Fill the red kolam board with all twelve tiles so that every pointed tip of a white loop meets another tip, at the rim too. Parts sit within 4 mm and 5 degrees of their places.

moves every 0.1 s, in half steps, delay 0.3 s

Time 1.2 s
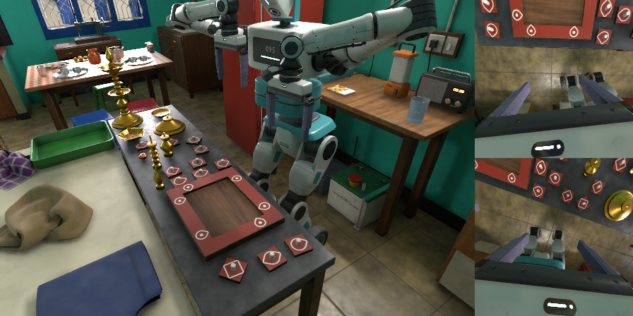C533 R491591526500600500435500576128e440537580 L535611456500600500435500576128e608530447

hold
B500500503
B500500510
B500500520
B500500531
R501500499 L501500499 B500500540
B500500549
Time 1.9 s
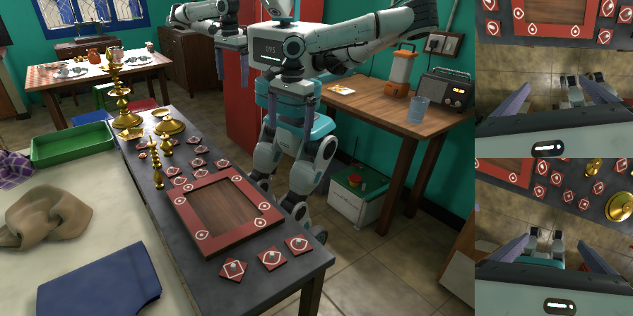C533 R492591524500600500433500574128e440537577 L538611456500600500432500574128e612530449

L503500500 B500500557
B500500564
B500500569
B500500574
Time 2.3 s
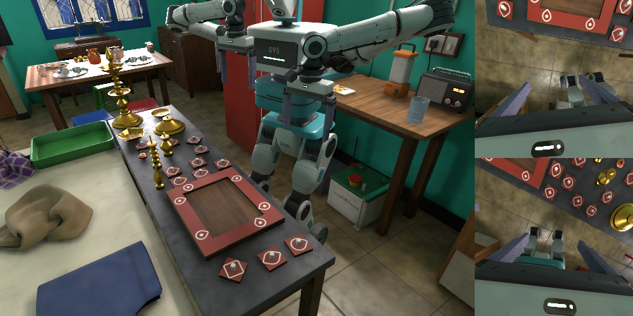C533 R497591517500600500424500565128e439537565 L551611454500600500424500565128e623530454

B500500577
B500500579
B500500580
B500500580
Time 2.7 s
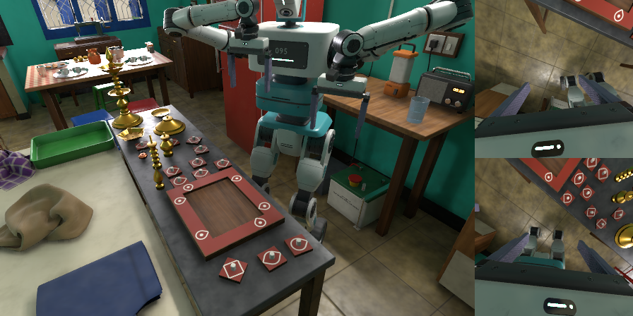C533 R511591504500600500411500545128e443537534 L579611456500600500411500545128e650530476

B500500578
B500500574
B500500570
R500500500 B500500564
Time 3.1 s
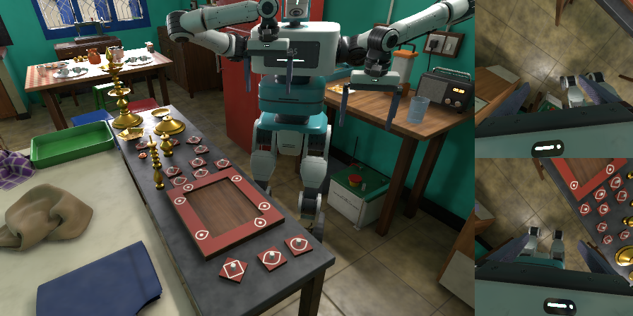C533 R525591495500600500403500525128e451537514 L601611464500600500403500525128e665530495

B500500557
B500500549
B500500541
B500500532
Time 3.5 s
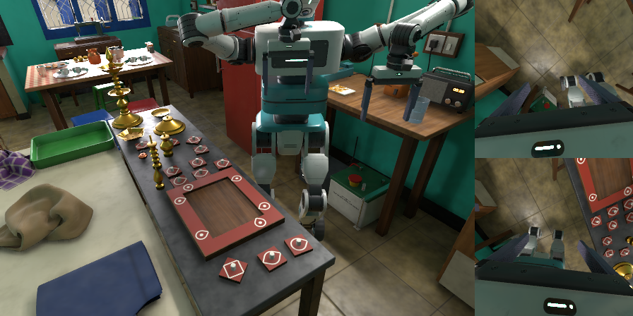C533 R541591490500600500400500502128e467537489 L623611476500600500400500502128e679530524

L499500499 B500500522
B500500511
R497500500 B503500503
L499500499 B512500499
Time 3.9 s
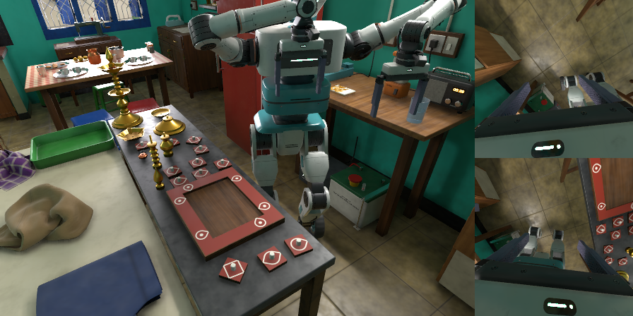C533 R549591489500600500400500492128e475537480 L631611483500600500400500492128e682530537

B526500499
B539500500
B549500501
B557500501
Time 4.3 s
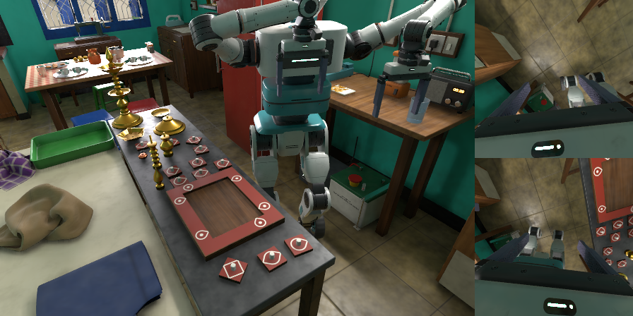C533 R549591484500600500400500492128e476537474 L632611479500600499400500492128e683530532

B561500500
B562500500
B561500500
B556500500
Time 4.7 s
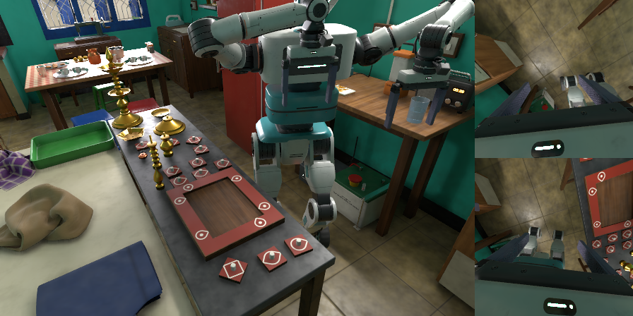C533 R551591464500600500400500492128e477537458 L633611458500600500400500492128e684530515

B548500500
B537500500
B525500500
B512500500
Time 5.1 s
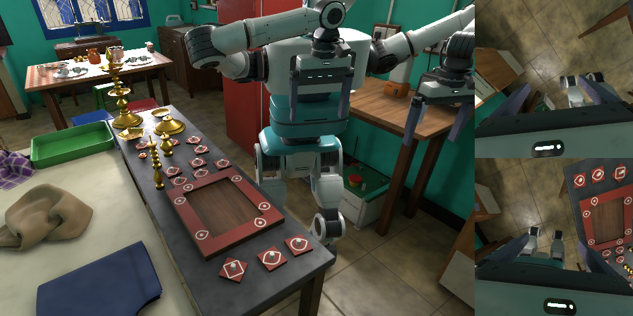C533 R553591435500600500400500492128e480537426 L636611430500600500400500492128e687530484

B503500497
B499500488
B499500477
L499500499 B500500467
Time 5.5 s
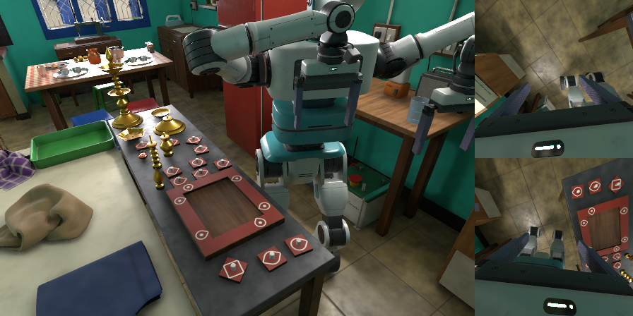C533 R554591428500600500400500492128e480537419 L636611423500600500400500492128e687530476

R499500499 B501500457
B501500448
L499500499 B500500440
B500500434
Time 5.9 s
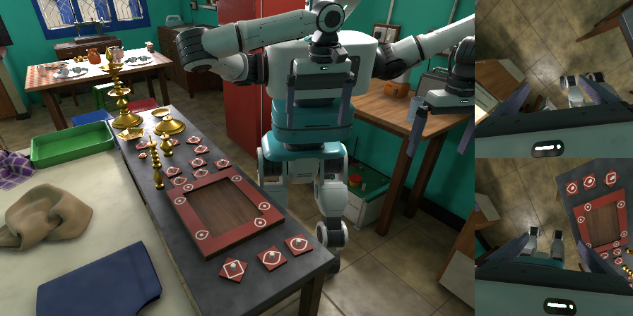C533 R548591429500600500400500500128e475537425 L630611418500600500400500499128e685530469

R499500501 B500500429
L499500501 B500500424
B500500421
B500500421
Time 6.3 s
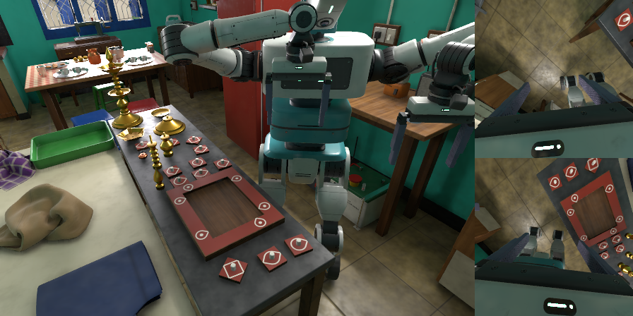C533 R534591433500600500402500518128e463537441 L612611406500600500402500518128e677529448

B500500422
R500500500 B500500423
B500500426
B500500432
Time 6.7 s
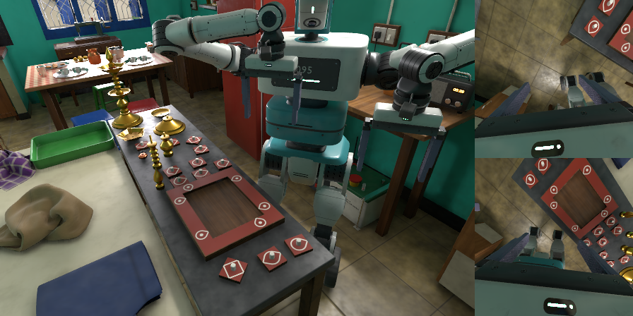C533 R518591442500600500409500541128e450537466 L587611397500600500409500541128e660529423

B500500438
B500500445
B500500453
B500500463
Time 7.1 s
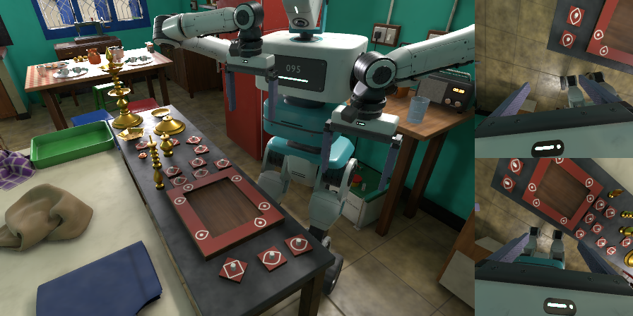C533 R504591454500600500421500562128e444537497 L561611394500600500421500561128e635529399

R501500499 L501500499 B500500473
B500500484
R501500499 L501500499
hold
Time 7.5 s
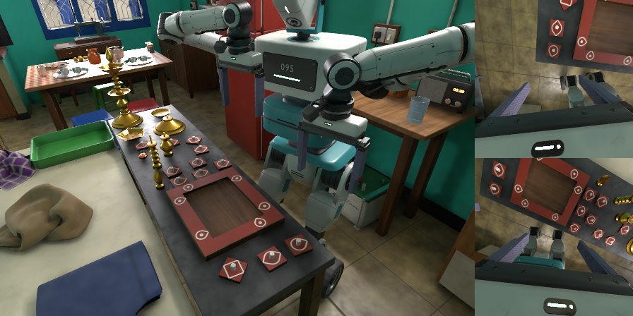C533 R499591461500600500428500570128e444537509 L549611395500600500428500570128e624529392

hold
hold
hold
hold
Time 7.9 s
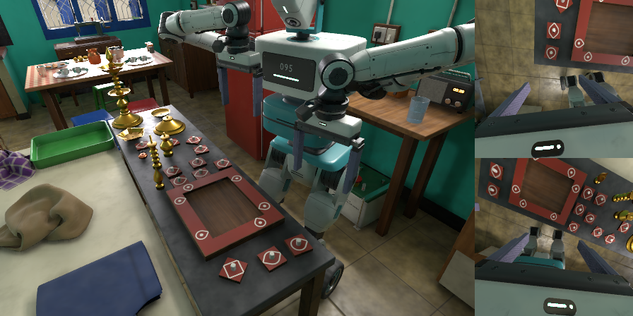C533 R499591462500600500430500571128e444537512 L547611395500600500430500571128e621530391

L502498496500498500500
L506498492499496501500
L510496485499494501500
L515494481499492501500e521502508
L518494475499490501500e524500511
L521494472498486504500e531506512
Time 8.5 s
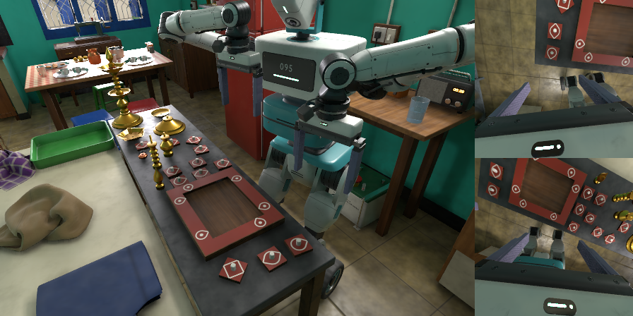C533 R499591462500600500430500571128e444537512 L548611394499600499428500570128e623531391

L524494470498484504500e536512513
L528494468498484504500e536514513
L531494469498484504500e539518513
L532496470500482506500e541524514
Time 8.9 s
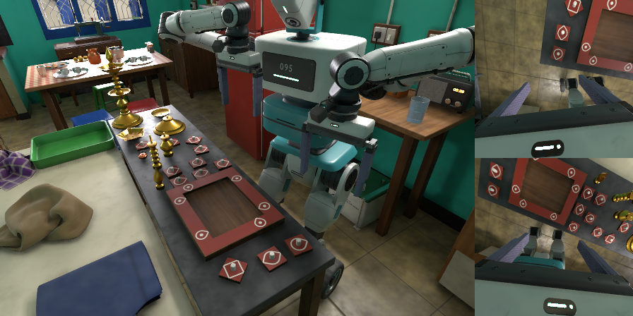C533 R499591462500600500430500571128e444537512 L552609388497600499422498563128e630532393

L532500470503482506500e542530513
L531504471504482507500e539534513
L528508477505484509500e538538511
L525512482507484507500e534546507
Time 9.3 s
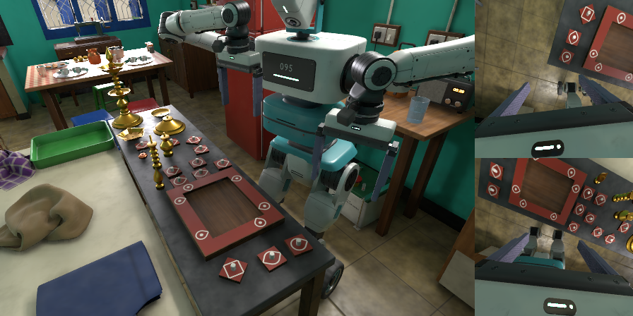C533 R499591462500600500430500571128e444537512 L559609382493600498415495552128e639538396

L519516488507486507500e528552504
L512522492508490509500e521552502
L504524496511492509500e514556498
L497526500511496509500e503558492
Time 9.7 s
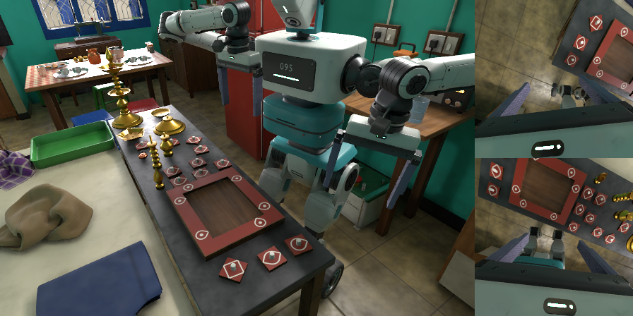C533 R499591462500600500430500571128e444537512 L565611377486599502410487541128e647549398

L487526504510498507500e496556487
L478526509510502505500e489556483
L471526513510504505500e481558480
Re501500499 L466524513510508505500e475552476
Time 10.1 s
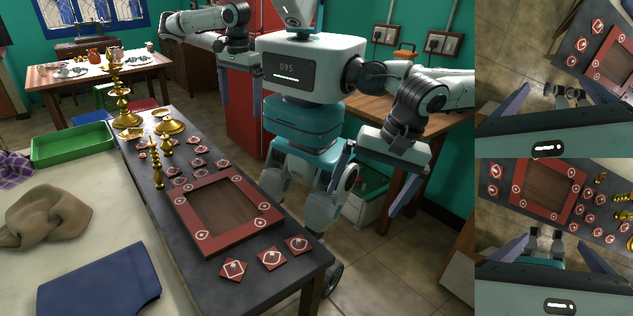C533 R499591462500600500430500571128e444537512 L565615376480598508409478535128e649558397

L461518514506512503500e466542472
L451514518504516502500e455536466
L451514518501516499500e450530467
L457510515500514497500e450518470
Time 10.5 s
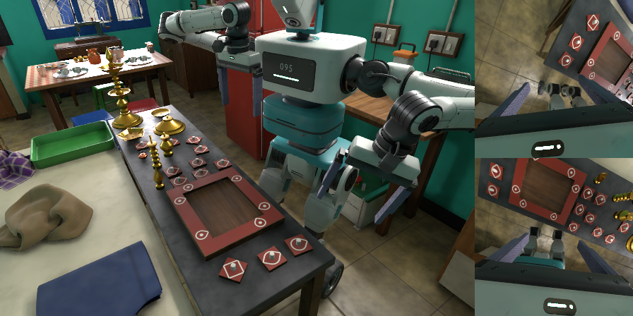C533 R499591462500600500430500571128e444537512 L560621378476596515411472536128e645569393

L458506514497516497500e449508471
L460500513494518497500e451500474
L463498510492516494500e453494476
L469498507490516493500e448488477
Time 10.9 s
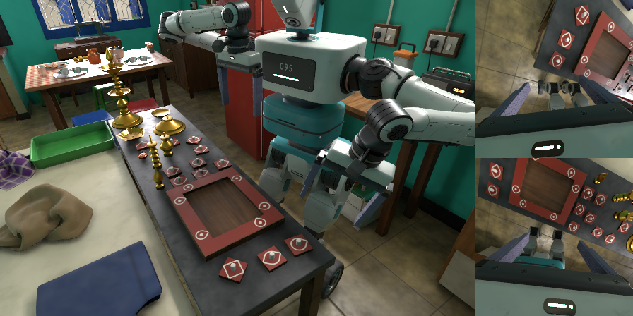C533 R499591462500600500430500571128e444537512 L550623382479596520415472545128e635576386

L472496505490514493500e451484480
L476494501490514493500e454478483
L479492498489512491500e462476486
L483490497488510492500e465476489
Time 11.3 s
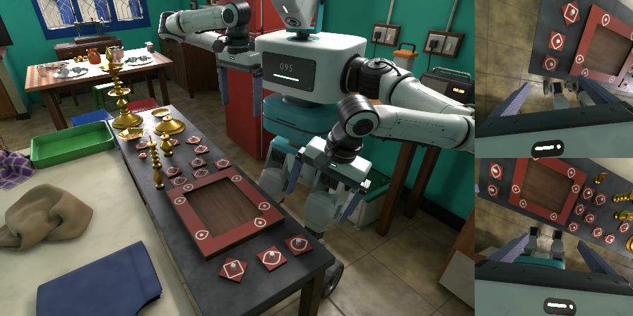C533 R499591462500600500430500571128e444537512 L541623384487598516422480559128e621574380

L486490497488510492500e469476490
Re501502501 L489492494490508493500e472478493
L490490493492506494500e476480495
L495492494490504495500e482480498
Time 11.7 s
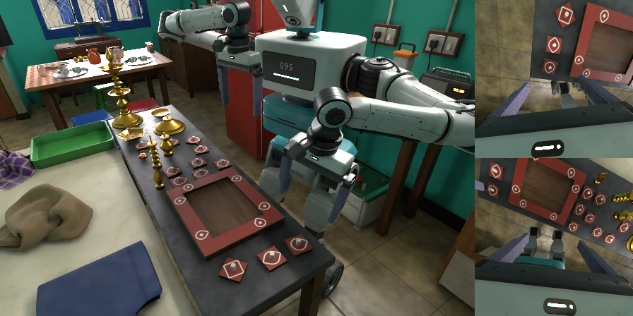C533 R499591462500600500430500571128e444536512 L537622384493599510426488566128e615570378

L496494496492504497500e487486498
L497496497494502497500
L497498497
hold
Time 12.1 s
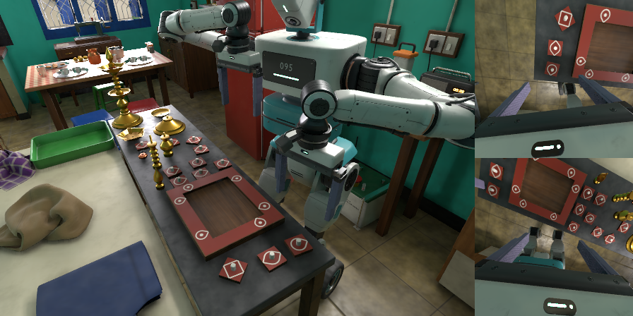C533 R499591462500600500430500571128e444537512 L535620383499600501429498570128e609565376

hold
L500498500500502500500
hold
R499500501500500500460 L500500500500500500460
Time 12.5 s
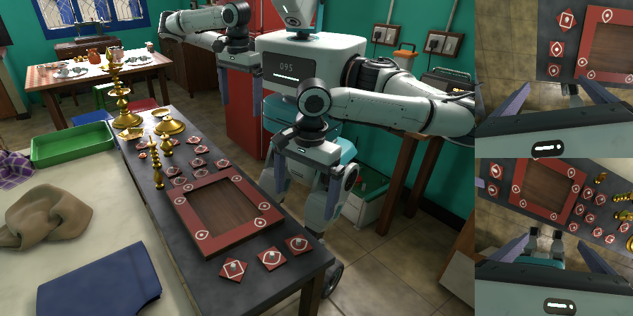C533 R499591462500600500430500571128e444537512 L534619382500600500429500571128e608565376

R490508512500504500460 L500512500500496500460
R479518528500508500460 L500526500500492500460
R463530548500516500460 L500550500500488500500
R450540566500522500460 L500574500500484500500e508520500
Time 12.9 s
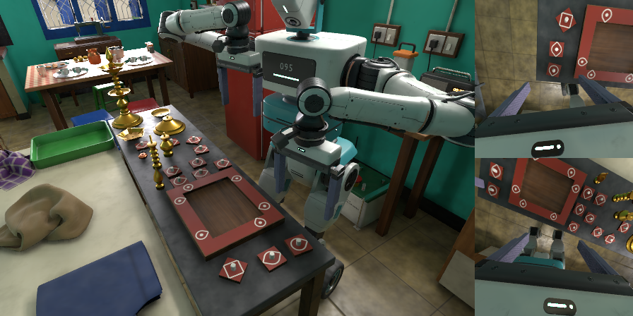C533 R498591462500600500430500571128e444537512 L534619382500600500430500571128e608565376

R442546576500524500460 L501586501500482500460
R439546579500524500460 L501582501500482500460
R438548580501524501476 L500568500500486500460
R438548580503524500500e499544622 L500552500499488501460
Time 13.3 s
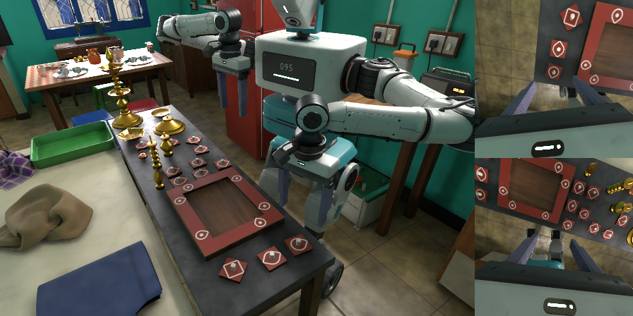C533 R491597471500600500438500578076e439542524 L534630382500600500424500565088e609568376

R438548580503526500500 L500534500499494501460
R439546579501526501500 L500518500500498500467
R441548580501524501500
R438548580500526500500 L500502500
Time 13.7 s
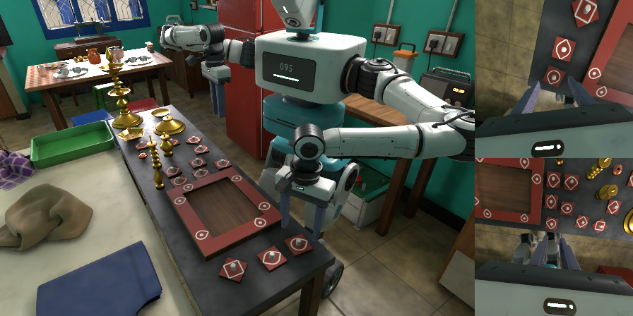C533 R478608489500600500453501588030e435552550 L535645382500600500417500556063e609573376

R438548580501526501500
R439550579501526501500
R442554576501524501500
R442560573501524501500
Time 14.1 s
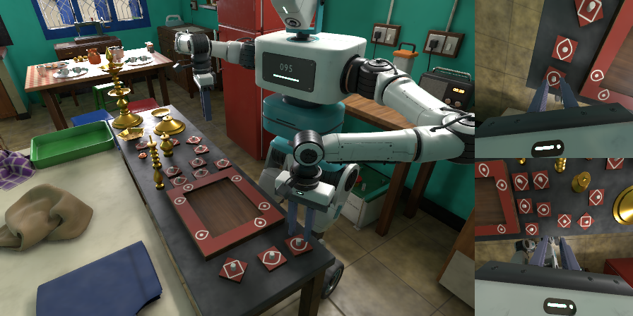C533 R464618506501600499471501596030e444563578 L534647382500600500416500555030e609574376

R448568565501524501500
R457572556501524501500e552508539
R470566539500520503500e532506522 Le499502501
R482556519500514503500e514504509
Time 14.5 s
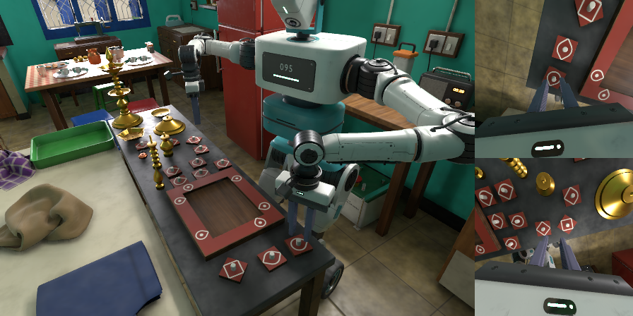C533 R450632524501600500492500600030e463569600 L535647382500600500416500555030e609574376

R494538505500508500500 Le500494500
R499520501500504500500
R499506499
hold
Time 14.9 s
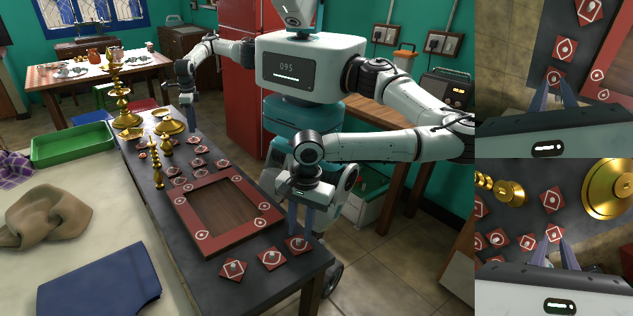C533 R445645531500600500504500600030e467570603 L535647382500600500416500555030e609574377

R501500499
hold
hold
hold
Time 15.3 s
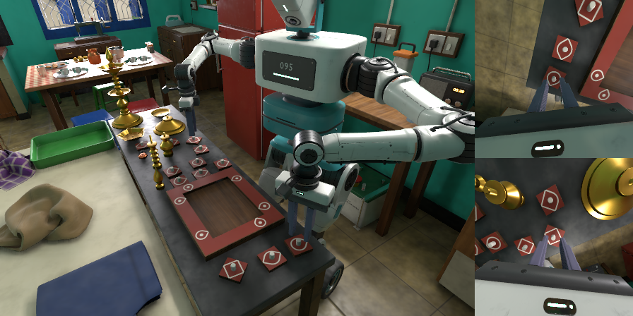C533 R444647532500600500506500600030e467569603 L535647382500600500416500555030e609574377

R500510500
R500520497
R500526497
R500528500
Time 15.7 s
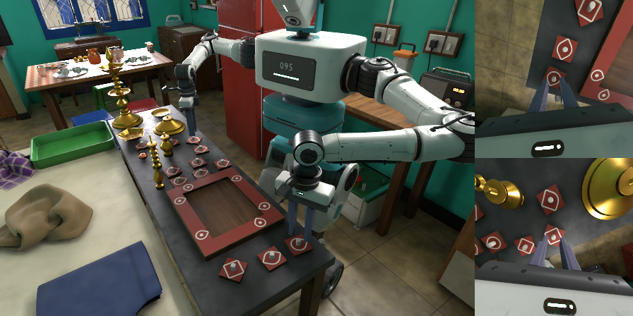C533 R445648531500600500506500600030e467569603 L535647382500600500416500555030e609574377

R500522500
R500512500
hold
hold
